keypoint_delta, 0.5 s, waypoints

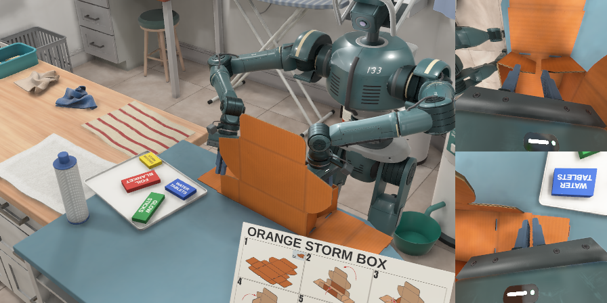R -61 1022 1423, -21 87 -45, -90 1 44, 7. L 234 991 1244, 9 99 7, -78 12 -61, 43. Base. Camera 1086, -2 55 83, 100 4 0

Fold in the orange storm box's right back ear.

R477504477491486481504485472 L500518498501498500495501495 B500500501
